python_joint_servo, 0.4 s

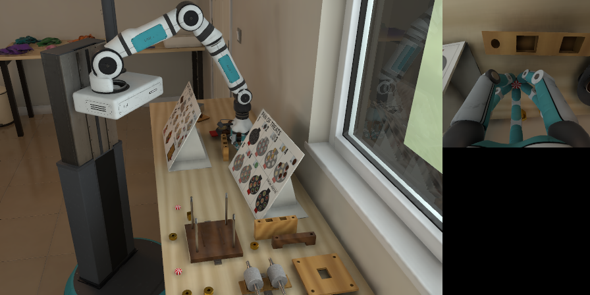R joints -40 58 94 0 27 -27, 478 351 901, 0 0 -100, 39 92 0, 17, tips 0 -16 146, 16 -5 146, 10 13 146, -10 14 146, -16 -5 146. Torso joints 872. Base. Camera 1132 -1224 1773, -39 80 -46, 90 43 0
arm.servo_j([-0.697, 1.012, 1.646, -0.001, 0.480, -0.468])
arm.gripper.move(0.017)
arm.move_thumb(0.000, -0.016, 0.146)
arm.move_index(0.016, -0.005, 0.146)
arm.move_middle(0.010, 0.013, 0.146)
arm.move_ring(-0.010, 0.014, 0.146)
arm.move_little(-0.016, -0.005, 0.146)
torso.move(0.872)
base.move(0.000, 0.000, 0.000)

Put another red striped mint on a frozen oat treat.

arm.servo_j([-0.827, 0.921, 1.634, -0.001, 0.586, -0.340])
arm.gripper.move(0.002)
arm.move_thumb(0.000, -0.012, 0.144)
arm.move_index(0.009, -0.002, 0.142)
arm.move_middle(0.005, 0.007, 0.142)
arm.move_ring(-0.005, 0.007, 0.142)
arm.move_little(-0.008, -0.003, 0.142)
